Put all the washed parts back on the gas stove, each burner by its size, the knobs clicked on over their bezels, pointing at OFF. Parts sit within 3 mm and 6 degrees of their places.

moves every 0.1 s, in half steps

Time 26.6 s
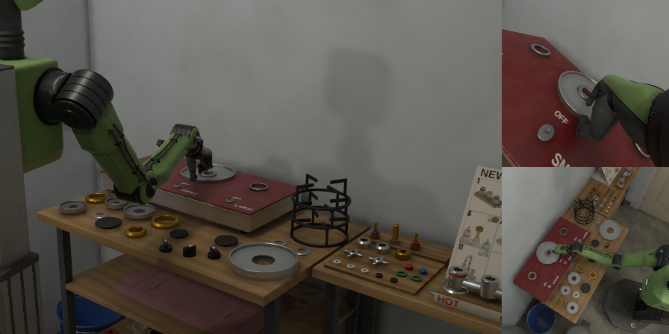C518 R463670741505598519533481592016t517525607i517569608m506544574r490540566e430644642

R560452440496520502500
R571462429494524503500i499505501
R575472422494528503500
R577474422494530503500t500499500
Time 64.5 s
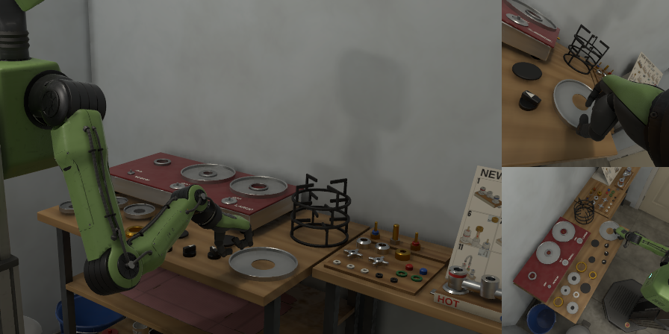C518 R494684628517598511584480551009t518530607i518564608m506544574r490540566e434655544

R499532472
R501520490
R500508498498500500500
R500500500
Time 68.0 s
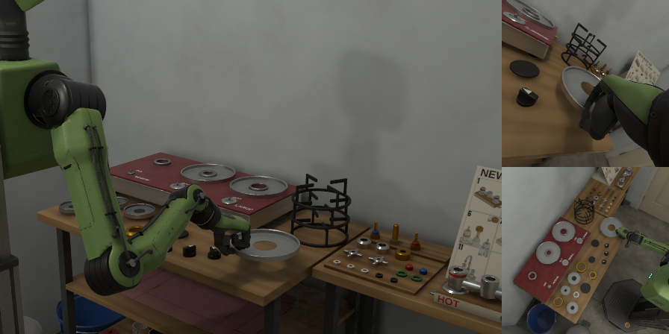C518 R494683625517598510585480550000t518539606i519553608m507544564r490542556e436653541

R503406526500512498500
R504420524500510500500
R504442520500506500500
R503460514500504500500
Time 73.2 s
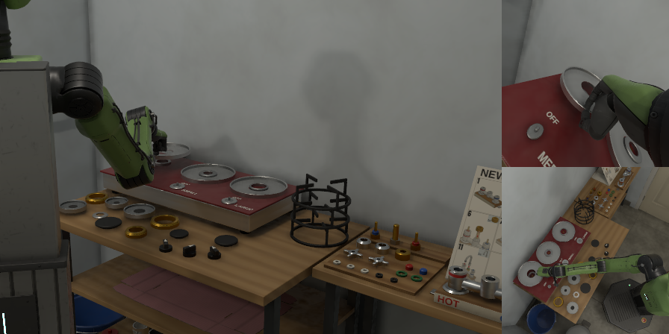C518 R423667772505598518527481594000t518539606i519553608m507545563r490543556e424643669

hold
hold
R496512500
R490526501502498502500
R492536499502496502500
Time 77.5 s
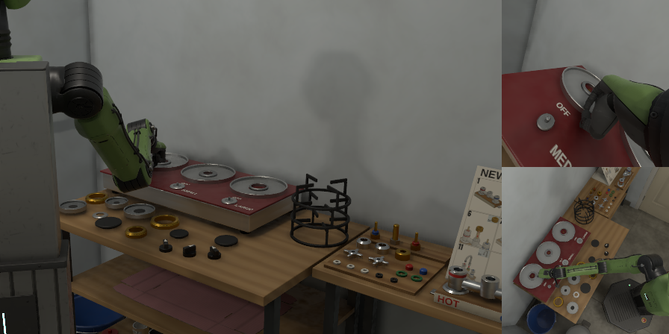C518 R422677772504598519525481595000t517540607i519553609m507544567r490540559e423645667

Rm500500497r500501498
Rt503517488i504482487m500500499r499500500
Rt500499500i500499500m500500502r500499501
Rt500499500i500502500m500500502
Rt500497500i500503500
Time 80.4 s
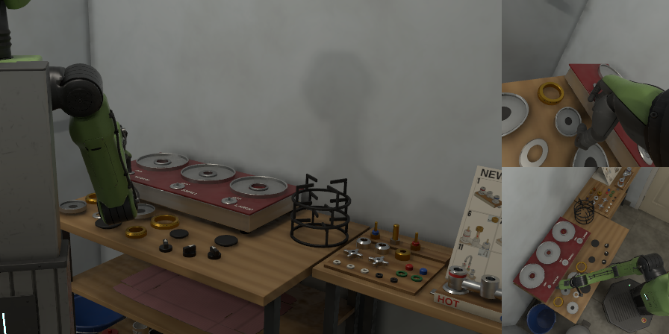C518 R398676734501600506505494600033t515514609i516580610m506543574r490540566e416660642

R448534421490480501500
R455538434492482501500
R472538457494488501500
R484532477496492500500
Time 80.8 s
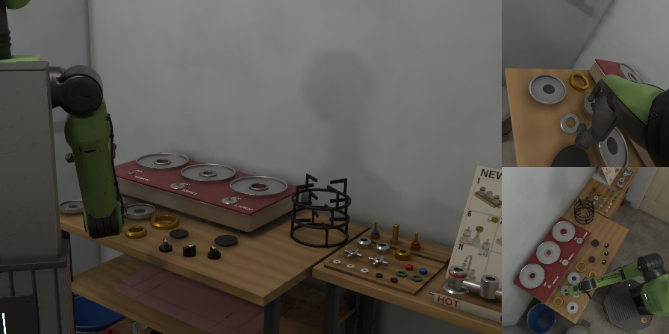C518 R389683720500600501493499600033t515514609i516580610m506543574r490540566e411663630

R493520491
hold
hold
hold
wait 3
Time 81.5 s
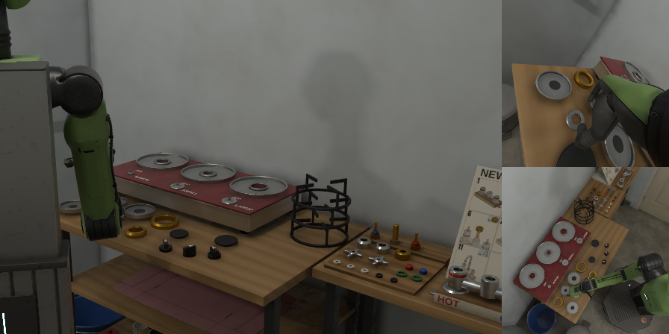C518 R388686718500600500491500600033t515514609i516580610m506543574r490540566e410664628

R500518500
R500536498
R500546496
R500544498500498500500
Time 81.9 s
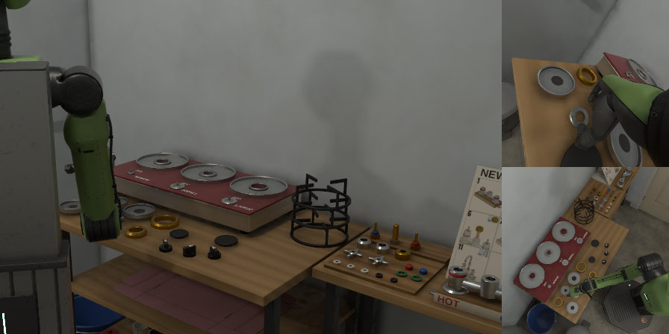C518 R388692718500600500491500600033t515514609i516580610m506543574r490540566e410664626

R500534500
R500524500t501504498i501496498
R500512500t501505497i501495498
R500506500
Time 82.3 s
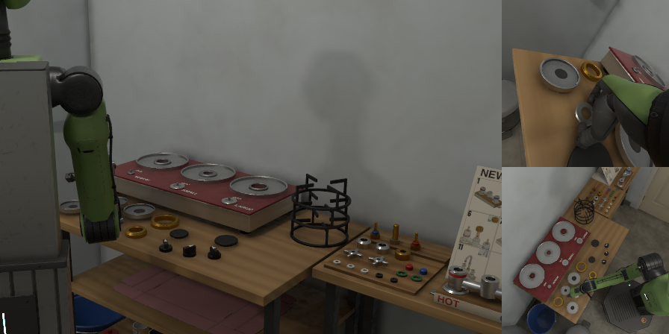C518 R388697718500600500490500600029t516516607i516576608m506543574r490540566e410664625

R502504500t500504499i500495499
R502504500t500505500i500495500
Rt499501500i500499500
Rt499503499i500497499m500500499r500500499
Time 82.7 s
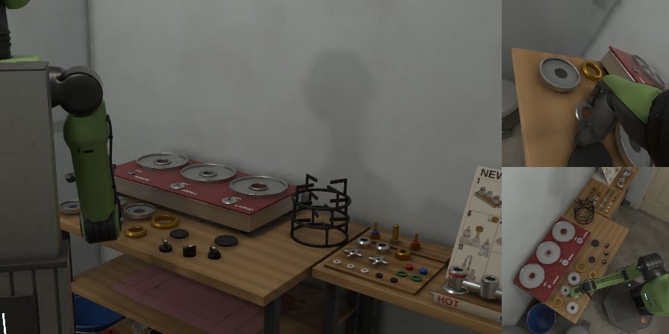C518 R388697718500600500491500600026t517518607i516574608m506543574r490540566e410664625

Rt500504499i501496498m500500497r500500497
hold
Rt499504499i501495499m500500497r500500497
Rm500500497r500500497
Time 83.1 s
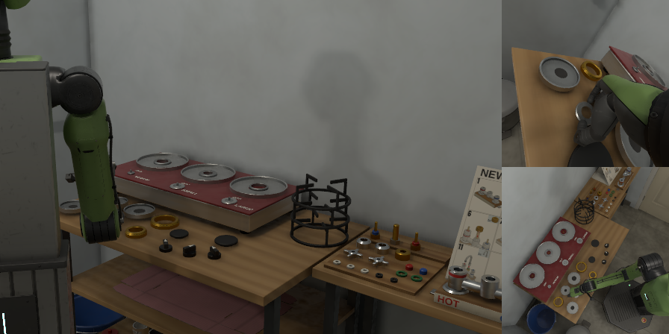C518 R388697718500600500491500600026t517518607i517574608m506543571r490540562e410664625

Rm500500497
Rm500500497r500500497
hold
Rm500500497r500501498
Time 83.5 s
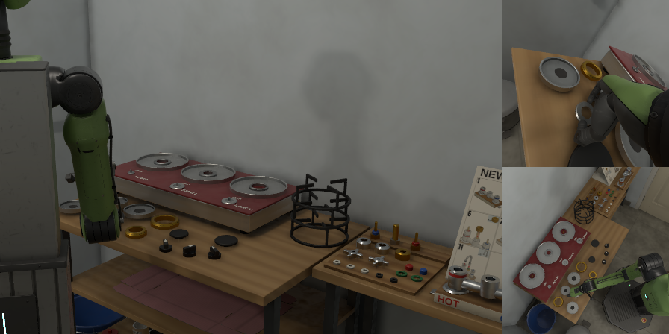C518 R388697718500600500491500600026t517518607i517574608m506544567r490540559e410664625

hold
R500496498
R500486498m500501499r500501499
R498472500
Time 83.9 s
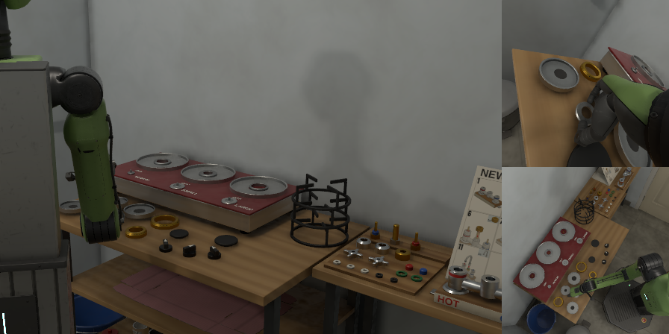C518 R388695718500600500491500600026t516519607i517575608m506544565r490542557e410664625

R498458502500502500500
R501436508500504500500
R506418520502506500500
R515418547502510500500
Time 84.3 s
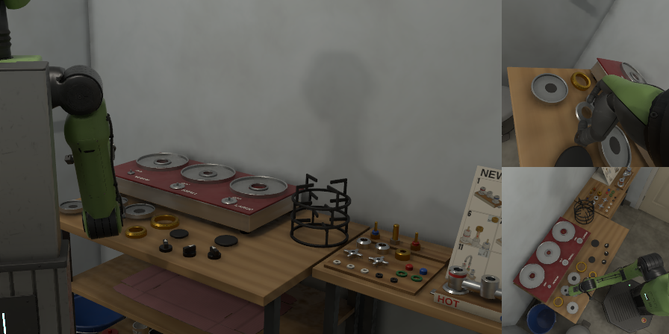C518 R389684720500600501493499600026t516519607i517575608m506544565r490542557e410663630

R525430572500516498500
R533450593498520498500
R536468603500520500500
R537480607500518500500
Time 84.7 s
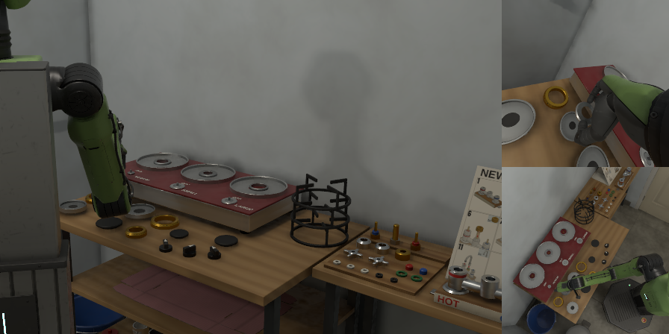C518 R396672740500600500507500600026t516519607i517575608m506544565r490542557e412657650

R538482605500518500500
R538484599500516500500
R535486587502512500500
R526490566502508500500
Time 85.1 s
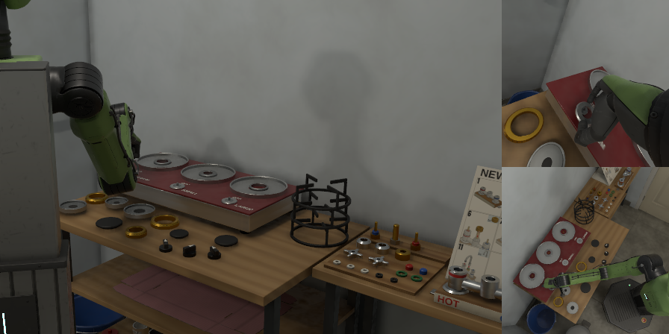C518 R403669760500600499517501598026t516519607i517575608m506544565r490542557e413647667

R518494542
R510496519502502500500
R505498506
hold
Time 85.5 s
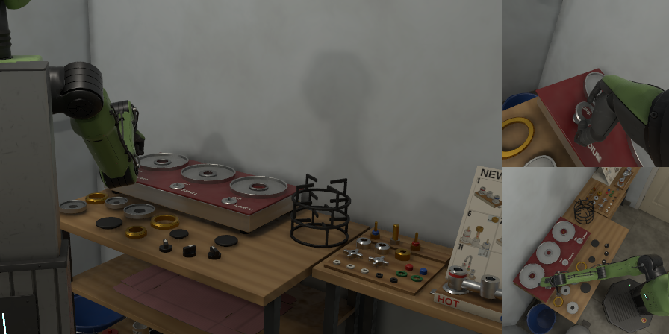C518 R405668764500600500519500598026t516519607i517575608m506544565r490542557e413644671

hold
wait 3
R498514500
R498526500498498500500
R498534500
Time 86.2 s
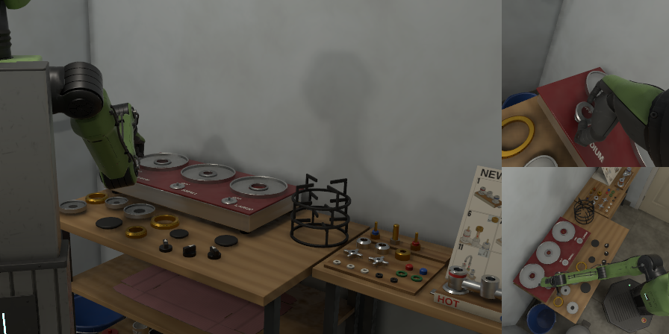C518 R405670764500600500519500598026t516519607i517575608m506544565r490542557e413644670

R498534500500498500500
R498528498
R500520498t500503499i500496498
R500510500t500501500i500499500
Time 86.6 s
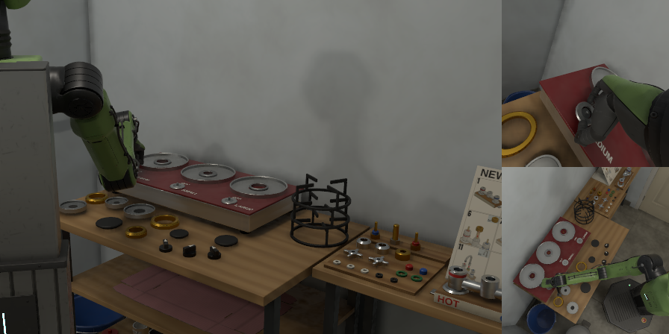C518 R405677764500600500517500598026t516519607i516575608m506544565r490542557e413645669

R500506500t500499500i500501500
Rt499498500i500502500
Rt500496502i500504500
Rt499497501i499504501m500499504r500499504
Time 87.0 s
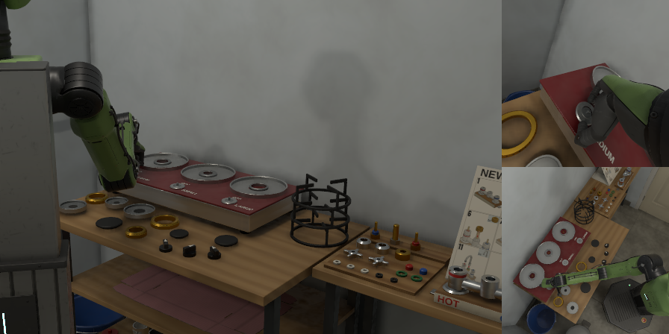C518 R405678764500600500517500598029t516516607i516577608m506544565r490542557e413646669

Rm500500506r500499505
Rt500499500m500500506r500499506
Rm500500504
R500498500
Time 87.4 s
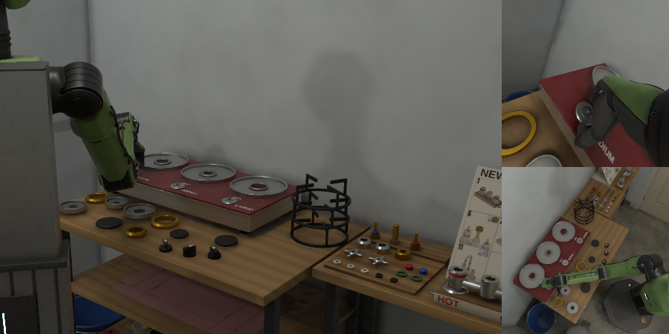C518 R405677764500600500517500598032t516514608i516579609m506544571r490541564e413646669

R500486500
R500472500
R500460502500502500500m500500501r500500501
R500456500m500500502
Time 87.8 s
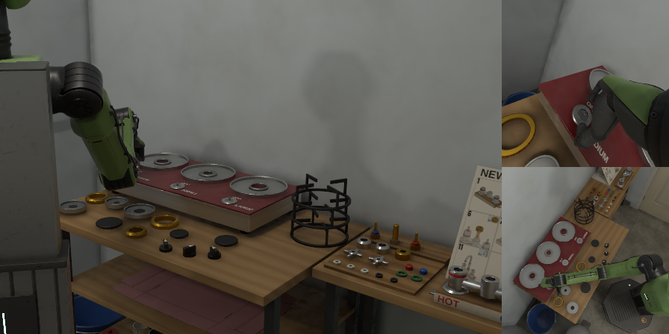C518 R405673764500600500518500598032t516514608i516579609m506544572r490541564e413645670

R500460500r500500501
R500470500r500500501
hold
R500496500
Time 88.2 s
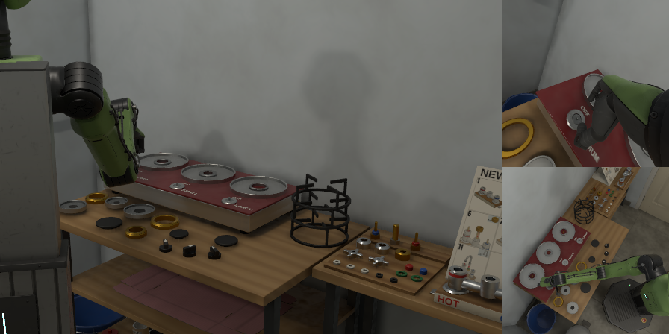C518 R405666764500600500519500598032t516514608i516579609m506544574r490540565e413643672

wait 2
Rt500500501i500501502m500500501
Rt501496508i501507509m499501512
Rt502488514i503516515m498512533
Rt500479513i505521511m499541546
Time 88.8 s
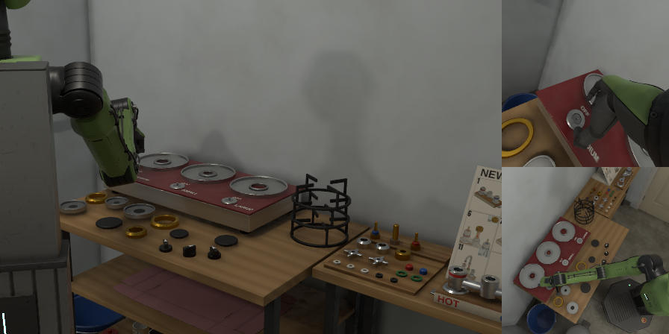C518 R405666764500600500519500598043t517509617i516589620m505545591r490541566e413643672

Rt500480507i506514505m501555535
Ri505505501m502547515
Rt498494499i503503500m501525502
hold
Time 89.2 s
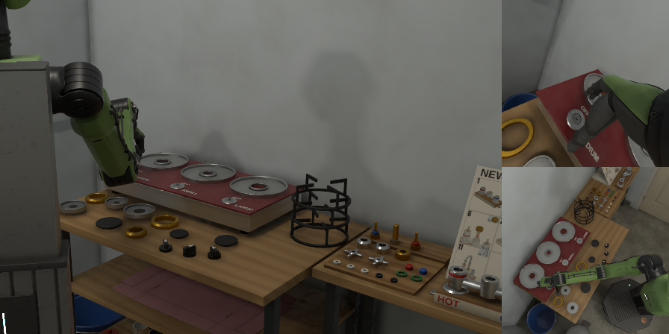C518 R405666764500600500519500598096t517489623i523604625m506603626r490541566e413643672

hold
hold
R495494486500498500500t500505501i500495501m500496499
R491488469502494498500
R487482447504490496500t500507501i500494501m500495500
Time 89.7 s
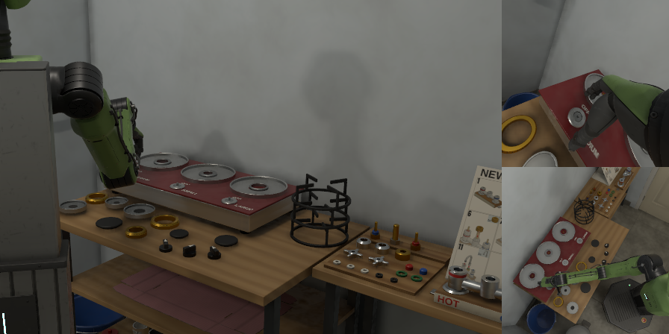C518 R404665761501600500517500599095t515492624i523601625m506602625r490541566e413645670

R481478431503486494500t500503500i500499500m500499500
R476480416505482493500t500507502i500497501m500497501r500500499
R475488410505480493500t500501500i500498500m500497500r500500501
R478520418503480494500t500504500i500499500m500498500r500499500
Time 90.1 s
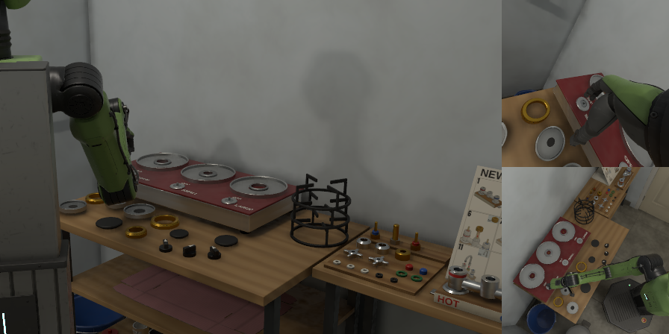C518 R400662745506600505505495600086t515498625i523598626m506599625r490540565e414653658

R481552433502482496500t500506500i500498500m500497500r500500497
R488572461502488498500t500498500i501500500m500499500r500500501
R494570484500492500500r500500501
R498556498
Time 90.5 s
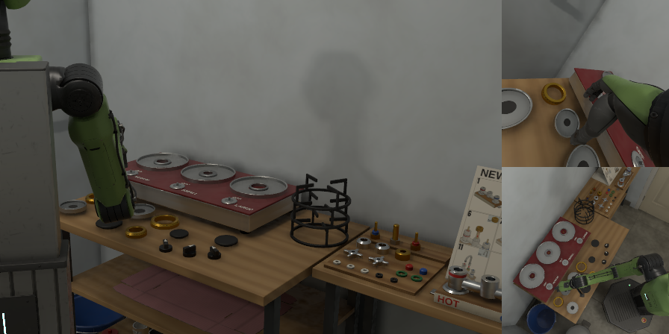C518 R397674736508599507496493600085t515497625i524597626m506597625r490540566e415659645

R498538500
R498520500
hold
hold
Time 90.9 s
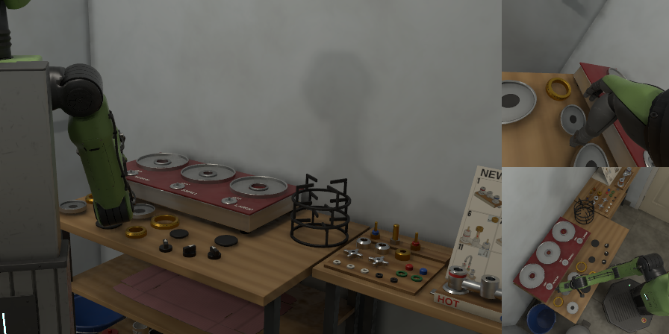C518 R397679736507600506495494600086t515496625i524597626m506597625r490540566e415660643

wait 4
R500512500500498500500
R502528500
R502542498500498500500
R502546498500498500500
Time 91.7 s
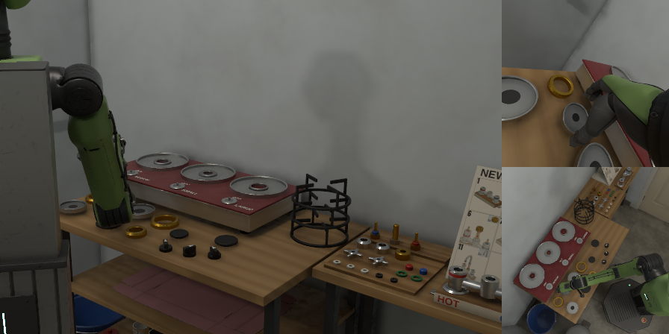C518 R397683736507600507494494600086t515496625i524597626m506597625r490540566e415660641

R500542498500496500500
R500530500t500503500i500498500m500496500
R500516500i500497500m500495500
R500508500t500503500m500495500
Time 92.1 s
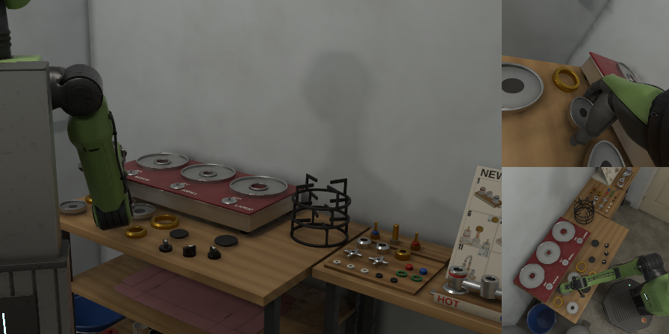C518 R397690735507599507492494600082t515498625i524596626m506595625r490540566e415661639

Rt500503499i500497499m500495500
R500500500m500495500
Rt500503500i500496500m501495500
Rt500506500i500494500m501495500
